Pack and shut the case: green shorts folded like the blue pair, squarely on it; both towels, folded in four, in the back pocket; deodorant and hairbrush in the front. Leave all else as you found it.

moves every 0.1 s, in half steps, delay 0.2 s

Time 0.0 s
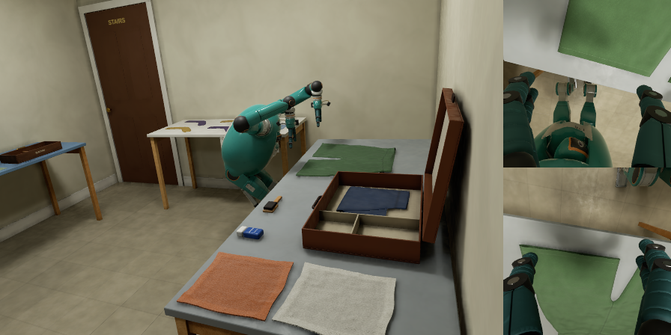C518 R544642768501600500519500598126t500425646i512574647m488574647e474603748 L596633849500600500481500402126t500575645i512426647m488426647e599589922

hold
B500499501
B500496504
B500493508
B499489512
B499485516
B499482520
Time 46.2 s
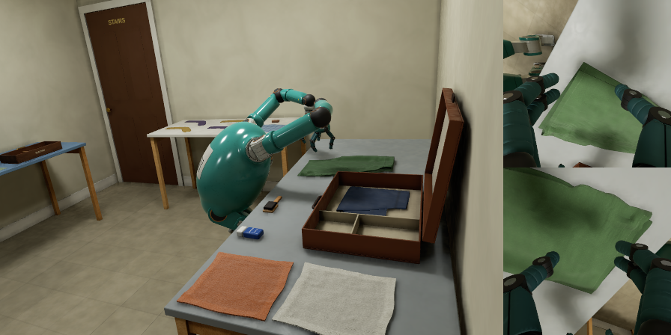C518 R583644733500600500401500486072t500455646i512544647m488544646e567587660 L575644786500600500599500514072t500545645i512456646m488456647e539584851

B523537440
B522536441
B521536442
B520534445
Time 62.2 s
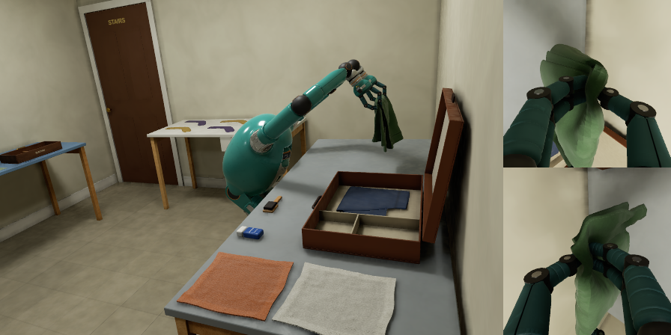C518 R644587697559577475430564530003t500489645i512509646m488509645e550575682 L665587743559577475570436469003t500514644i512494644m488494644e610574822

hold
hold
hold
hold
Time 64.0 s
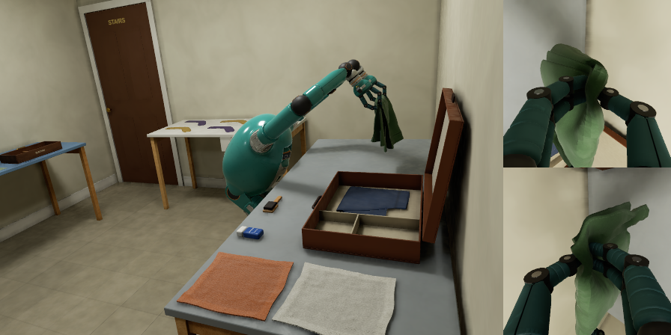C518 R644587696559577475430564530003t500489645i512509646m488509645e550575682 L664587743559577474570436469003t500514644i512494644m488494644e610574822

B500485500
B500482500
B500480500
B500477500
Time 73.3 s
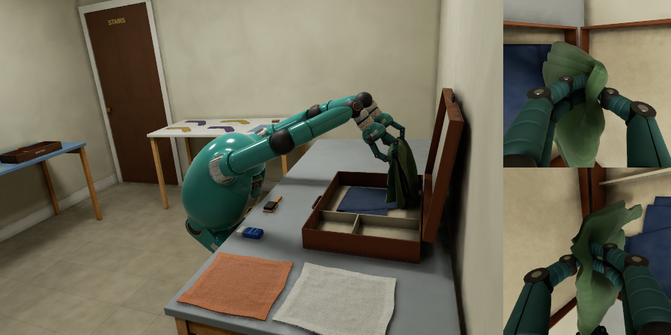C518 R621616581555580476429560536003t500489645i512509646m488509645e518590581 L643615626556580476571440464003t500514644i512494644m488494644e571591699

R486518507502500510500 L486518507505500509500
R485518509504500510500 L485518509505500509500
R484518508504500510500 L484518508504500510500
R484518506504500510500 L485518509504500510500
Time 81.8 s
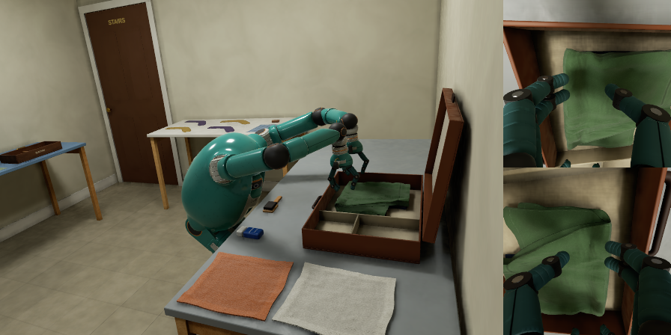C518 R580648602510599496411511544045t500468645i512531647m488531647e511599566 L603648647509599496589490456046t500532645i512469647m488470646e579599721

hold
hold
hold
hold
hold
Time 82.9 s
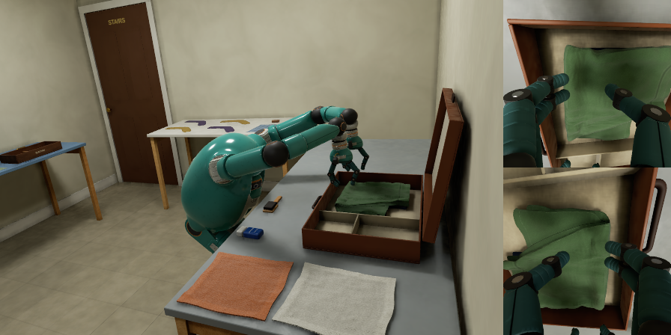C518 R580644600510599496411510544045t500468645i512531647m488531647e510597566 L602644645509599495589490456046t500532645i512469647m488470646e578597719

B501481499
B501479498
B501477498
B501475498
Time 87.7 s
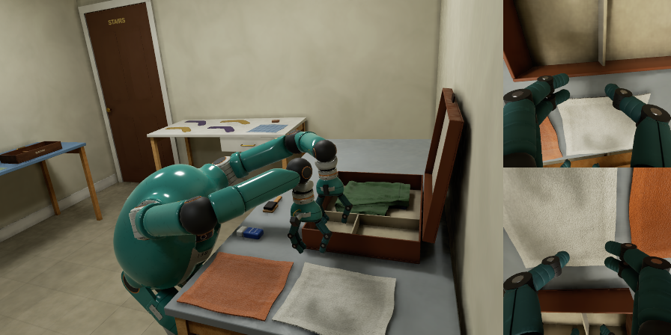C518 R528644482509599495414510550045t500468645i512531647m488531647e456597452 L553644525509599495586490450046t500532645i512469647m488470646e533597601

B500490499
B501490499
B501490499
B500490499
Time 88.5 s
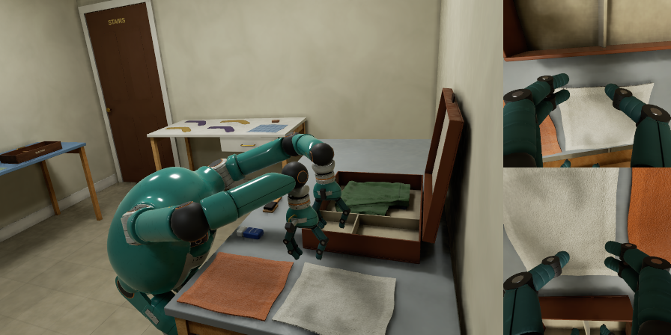C518 R524644474509599495414510550045t500468645i512531647m488531647e452597444 L549644518509599495586490450046t500532645i512469647m488470646e530597593

B501490500
B500490500
B500490499
B500490499
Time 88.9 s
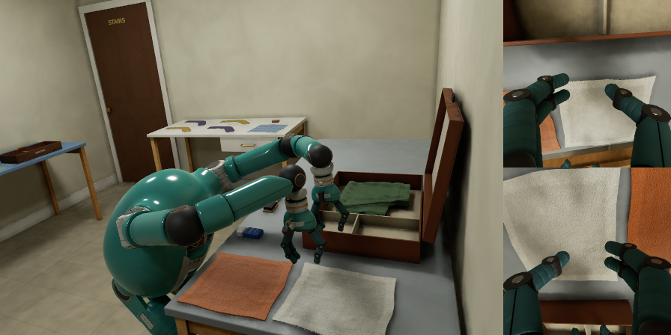C518 R522644469509599495414510550045t500468645i512531647m488531647e450597440 L547644513509599495586490450046t500532645i512469647m488470646e528597588

B500491499
B500491499
B501492499
B501493500
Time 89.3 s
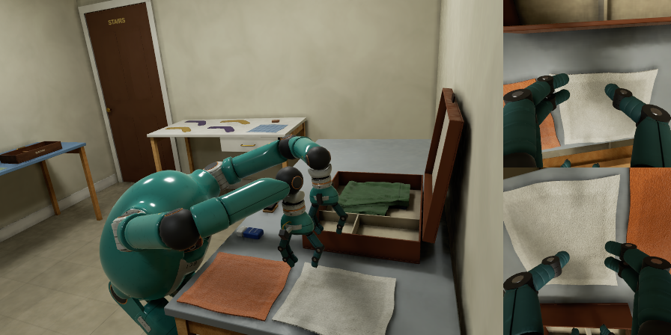C518 R519644465509599495414510551045t500468645i512531647m488531647e448597436 L545644509509599495586490450046t500532645i512469647m488470646e526597584

B500494500
B500494500
B500495499
B500496499
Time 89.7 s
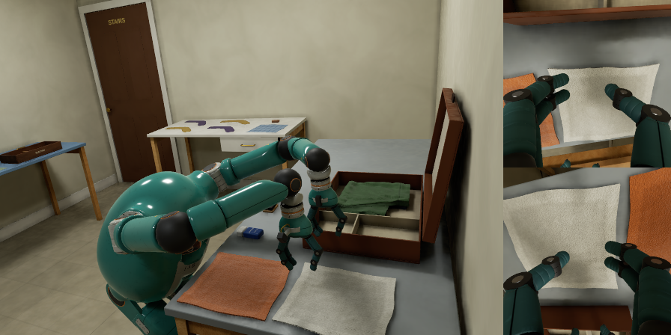C518 R518644462509599495414510551045t500468645i512531647m488531647e446597433 L544644506509599495586490450046t500532645i512469647m488470646e525597581

B500496500
hold
B500498500
hold
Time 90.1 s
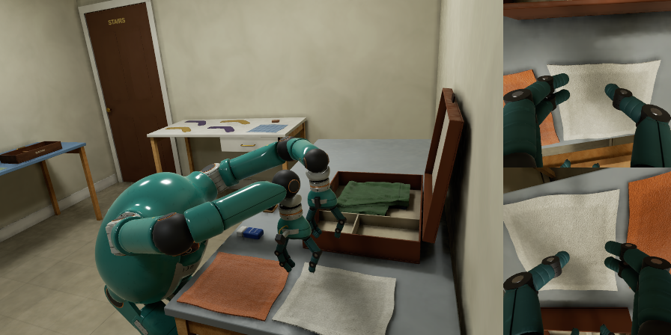C518 R517644460509599495415510551045t500468645i512531647m488531647e445597431 L543644504509599495586490449046t500532645i512469647m488470646e524597579

hold
hold
hold
hold
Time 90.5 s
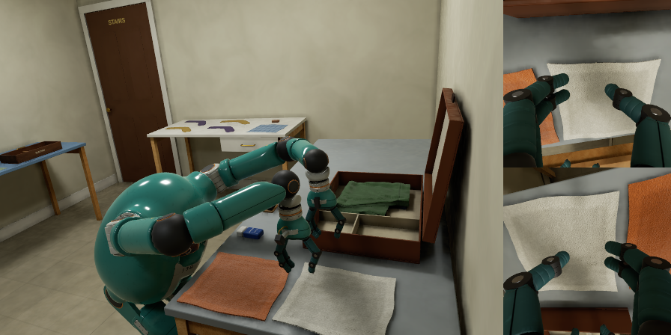C518 R517644460509599495415510551045t500468645i512531647m488531647e445597431 L542644503509599495586490449046t500532645i512469647m488470646e524597579

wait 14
R514520482501498503500 L511520485501498503500
R529540467502496505500 L520542467502496505500
R537552459504494506500 L523554460504496506500
R537550459504494506500 L524550463504494506500
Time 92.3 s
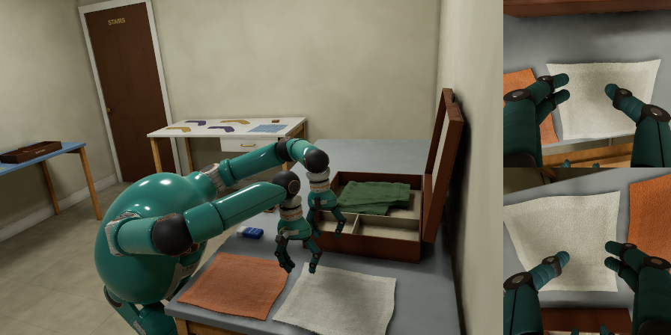C518 R518645459509600495414510550045t500468645i512531647m488531647e445598431 L543645502508600495586490450046t500532645i512469647m488470646e524598577

R534548460502494505500 L522546464502494505500
R534546460502494505500 L523548462502496505500
R535548458502496505500 L524550463502496505500
R533548462502496505500 L524550464502496505500
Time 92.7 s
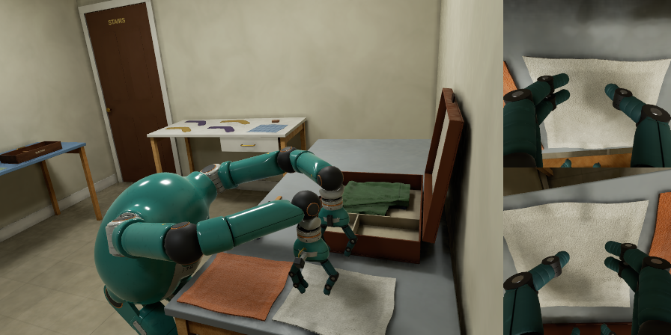C518 R525656450504600498412504547045t500468645i512531647m488531647e451605433 L548656494503600498588496453046t500532645i512469647m488470646e523604565

R520540478 L514540478501496503500
R507532494 L503532493
R500528500500500500500 L500528500501500498500
R499528502 L500528500
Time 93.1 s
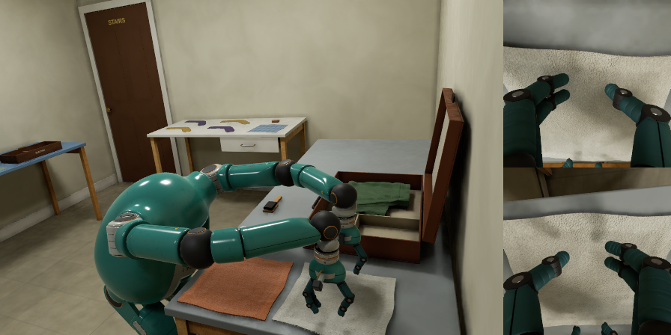C518 R531667442500600500410500544045t500468645i512531647m488531647e457611438 L552666487499600500590501456046t500532645i512469647m488470646e519612553

R500524500 L500522500
R500514500 L500512500
R500510500 L500508500
R500510500 L500512500
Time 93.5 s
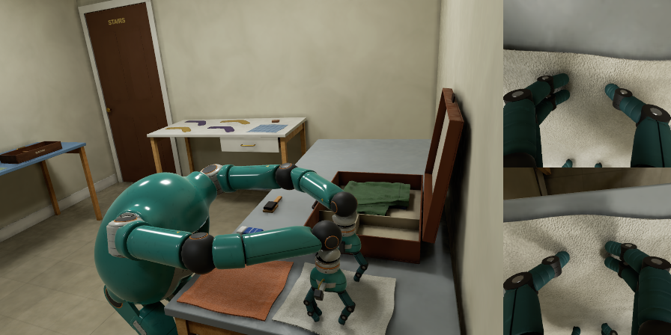C518 R531672442500600500410500544045t500468645i512531647m488531647e457614438 L552672487500600500590500456046t500532645i512469647m488469646e519615553

Lm500499501
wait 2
Rt500504500i500495500m500495500 L500508500t500495500i500505500m500504500
Lm500505500
Rt500504500 Lt500495500i500505500
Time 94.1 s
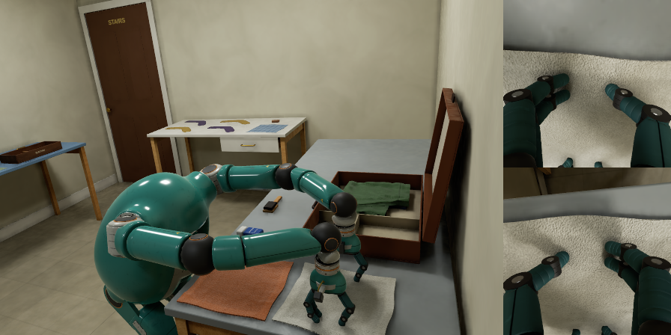C518 R531673442500600500410500544046t500468645i512530646m488530646e457615437 L552672487500600500590500456046t500533645i512469647m488470646e519615553

Rt500504500i500495500m500495500 L503506499t500495500i500505500m500504500
Rt500504500 Lt500495500i500505500m500504500
Rt500504500i500496500m500496500 Lt500495500i500505500m500504500
Rt500504500i500496500m500496500 Lt500495500i500505500m500504500
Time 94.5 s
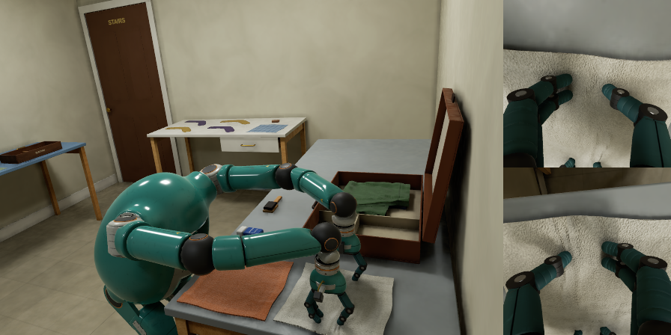C518 R531673442500600500410500544037t500472645i512526646m488526646e457615437 L552672487500600500590500456037t500528645i512474647m488474646e519615553

Rt500504500i500496500m500496500 Lt500495500i500505500m500504500
Rt500504500i500496500m500496500 Lt500495500i500505500m500504500
Rt500504500i500496500m500496500 Lt500495500i500505500m500504500
Rt500504500i500496500m500496500 Lt500496500i500504500
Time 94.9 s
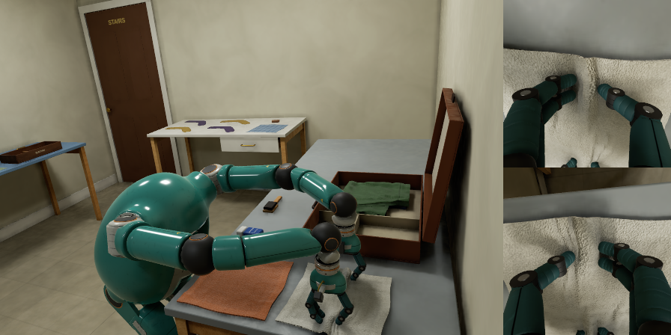C518 R531673442500600500410500544028t500476645i512521646m488521646e457615437 L552672487500600500590500456026t500522645i512479646m488478646e519615553

Rt500504500i500496500m500496500 Lt500496500i500504500m500504500
Rt500504501i500496501m500496501 Lt500496500i500504500
Rt500504501i500496501m500496501 Lt500496500i500504500m500503500
Rt500504500i500496500m500496500 Lt500496500i500504500m500503501
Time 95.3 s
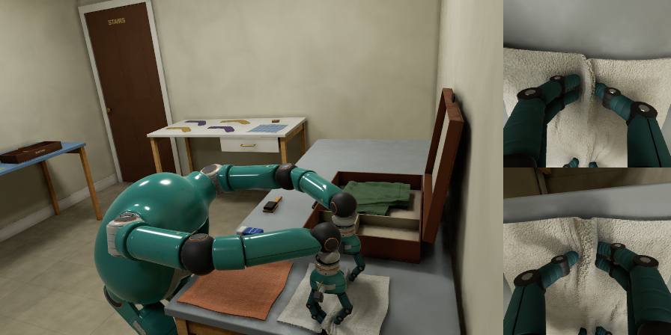C518 R531673442500600500410500544020t500480645i512517646m488517646e457615437 L552672487500600500590500456017t500517645i512484646m488482646e519615553

Rt500505500i500494500m500494500 Lt500496500i500504500m500503501
Rt500505500i500495500 Lt500496500i500504500m500504500
Rt500505500i500495500m500495500 Lt500495500i500505500m500505500
Rt500506500i500494500m500494500 Lt500495500i500505500
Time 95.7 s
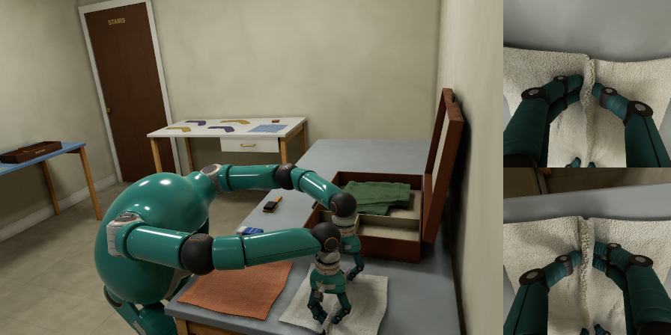C518 R531673442500600500410500544011t500485646i512512647m488513647e457615437 L552672487500600500590500456009t500513645i512487646m488486646e519615553

Rt500504499m500493499 Lt500494500i500506500m500504500
Rt500501499i500494499m500493499 Lt500499499i500506499m500505500
Ri500493499m500492499 L502508501i500502499m500506500
Ri500493499 Lm500507500
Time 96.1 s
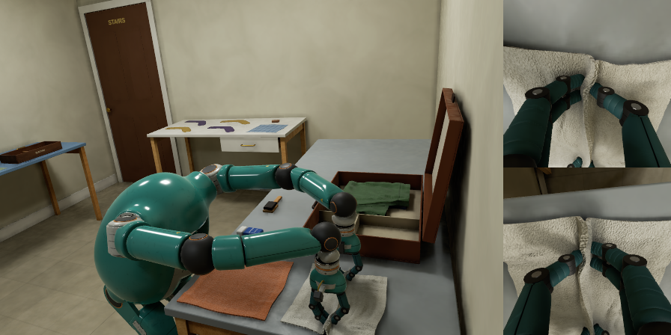C518 R531673442500600500410500544004t500487647i512508648m488509648e457615437 L552672487500600500590500456004t500510647i512490648m488488647e519615553

Rt500503499i500498499m500497499 Lm500507499
Rt500517493i500489494m500488494 Lt500491496i500506497m500506497
Rt500529485i500480489m500479488 Lt500478489i500516493m500515492
Rt500535478i500473484m500473483 Lt500468480i500525487m500523486
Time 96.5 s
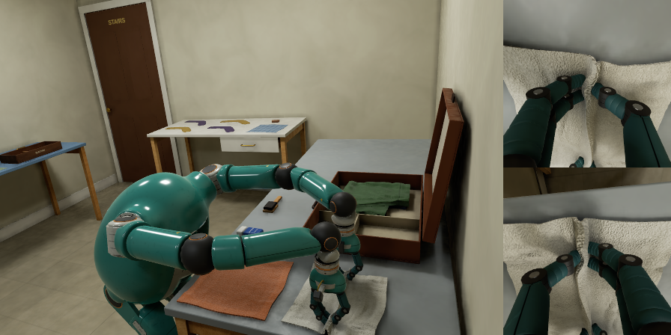C518 R531673442500600500410500544003t500485647i512505648m488506648e457615437 L552672487500600500590500456004t500513646i512491647m488492648e519615554

Ri500474484 Lt500466478i500526486m500525486
Lm500524486
hold
R501502498500500500500 L502500501500500500500
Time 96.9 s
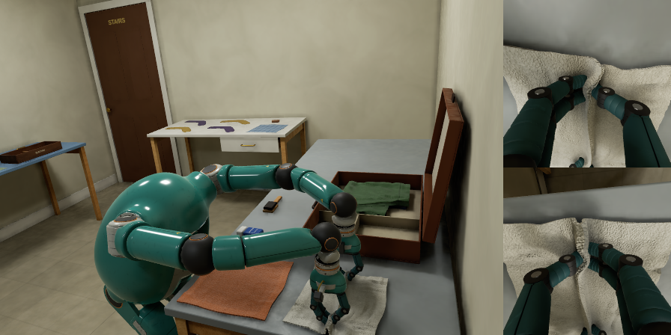C518 R531673442500600500410500544000t500489645i512504646m488505647e457615437 L552672487500600500590500456000t500510645i512493646m488494646e520615554

R502488496499500497500 L502486501499500497500
R502474496498500495500 L503472499498500495500
R501464498496500494500i500475485 L503464499496500494500t500468479
R503462499496500494500 L502464501498500495500
R503464499496500494500 L502464501498500495500
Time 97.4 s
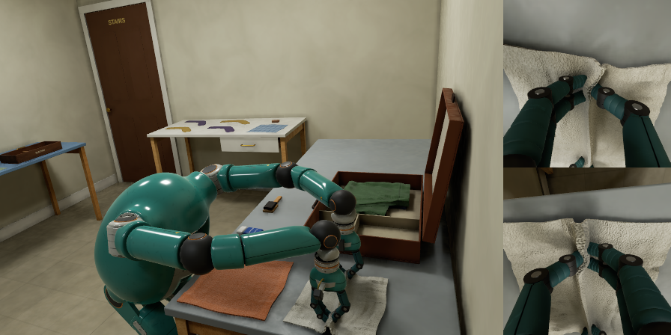C518 R532671442502600499410502544000t500489645i512504646m488505647e456613437 L553669487502600499590498456000t500510645i512493646m488494646e520613555

R501466498499500493500 L503464499499500493500
R501464498499500493500 L503466499497500492500
R503466497497500492500 L505466498497500492500
R510466496495500491500 L510466498495500491500
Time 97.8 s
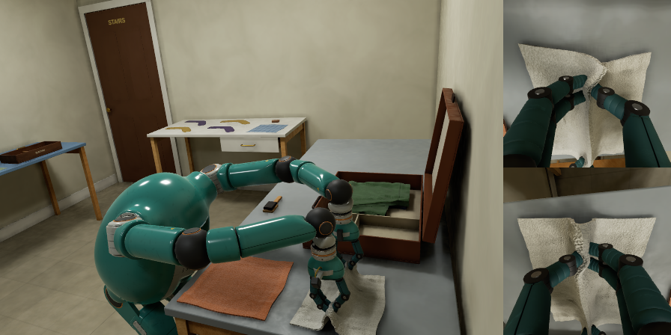C518 R532663442507600497410508544000t500489645i512504646m488505647e454609435 L553662486507600497589493456000t500510645i512494646m488494646e520608556

R514466493494502489500 L513466495494500489500
R516466494495502487500 L515466495495500487500
R514466493495500485500 L515466495495500485500
R514466493495498487500 L514466493495500485500
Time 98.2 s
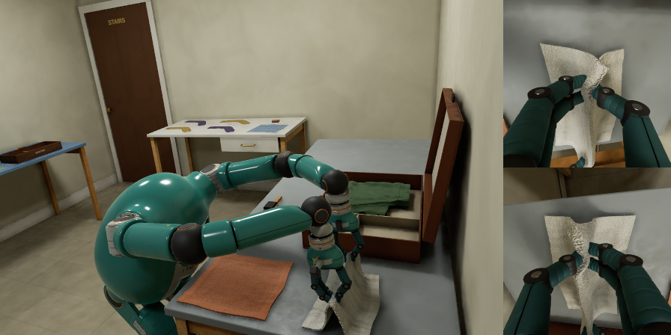C518 R534655441514599494411515544000t500489645i512504646m488505647e453606435 L555654486514599493589485456000t500510645i512494646m488494646e520604558

R514466493493500486500 L514466493493500486500
R516466494493500486500 L515466495493500486500
R516466494495500485500 L515466495495500487500
R516466494495500485500 L514466493495500487500
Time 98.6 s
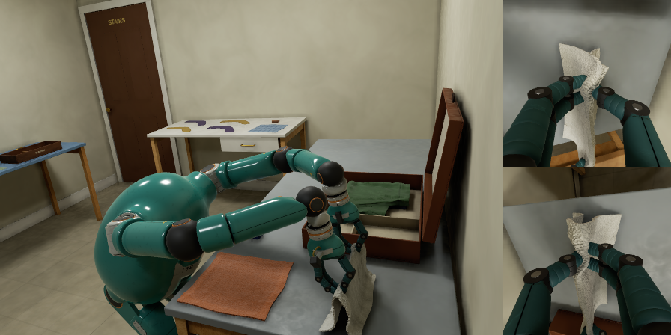C518 R537647439524597489413526543000t500489645i512504646m488504646e451602434 L558647484524596489586474457000t500510645i512494646m488495645e519600560

R511474494494500489500 L511472494496500490500
R506486496
R503496499 L503496499499500497500
hold
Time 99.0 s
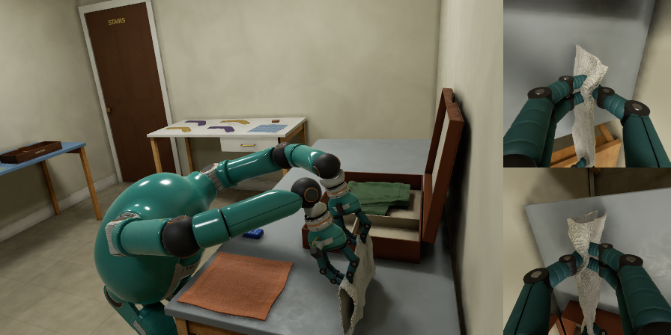C518 R541640438533593486416536541000t500489645i512504646m488504646e449600434 L561639483533593486583464458000t500510645i512494646m488495645e518597561

hold
hold
hold
hold
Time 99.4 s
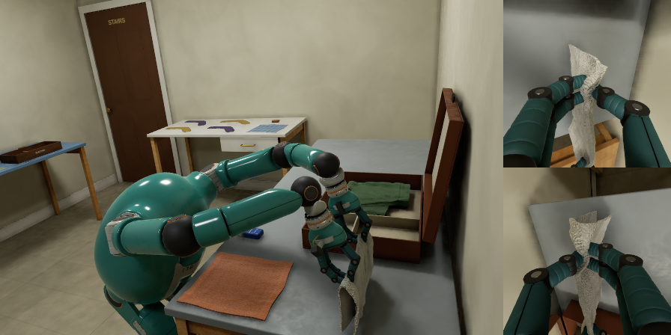C518 R541640438534593485417537541000t500489645i512504646m488504646e449600434 L562639483534593485583463458000t500510645i512494646m488495645e518597561

hold
hold
R497514503500498500500 L495514507500496500500
R493526506498496499500e489502489 L489528511497494501500
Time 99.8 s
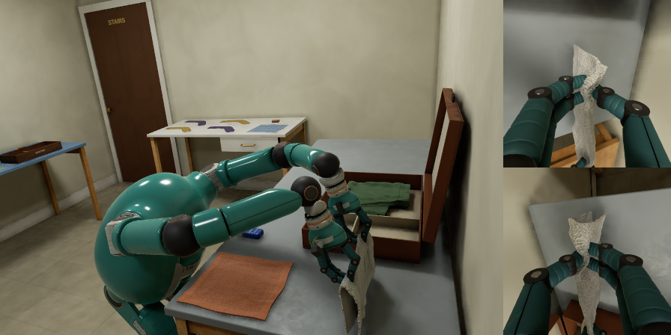C518 R541640438534593485417537541000t500489645i512504646m488504646e449600434 L562639483534593485583463458000t500510645i512494646m488495645e518597561

R491532507497494501500 L489534511497494501500
R490530509497494501500 L486530512497494501500
R485528511 L483526515
R479524515 L480524516e506496526
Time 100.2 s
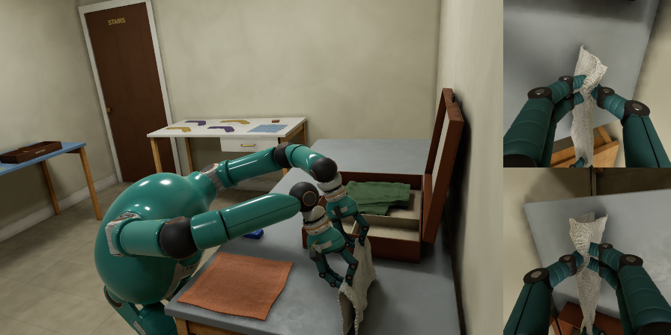C518 R540644439534593485415537538000t500489645i512504646m488504646e448600432 L560643484534593485584463462000t500510645i512494646m488495645e520598564

R476520516501500498500 L478522517
R476520516 L475520518499500497500
R476522516499500497500 L475522518
R476524516 L477522519
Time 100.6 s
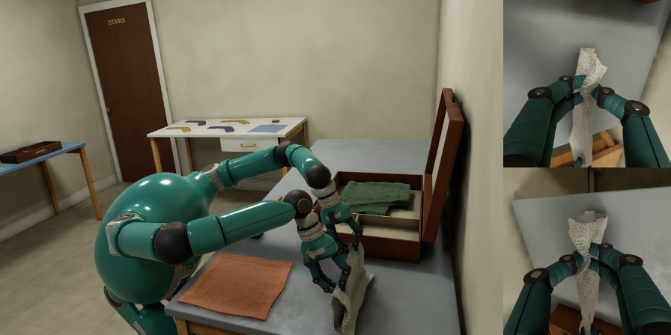C518 R536650442535593485415538537000t500489645i512504646m488504646e445602429 L556649487535593485585462463000t500510645i512494646m488495645e522598569

R474524515499500497500 L476522516498500499500
R473524513 L473524513499500497500
R471524512499500497500 L471524512500500496500
R469524511500500496500 L470524514500500496500
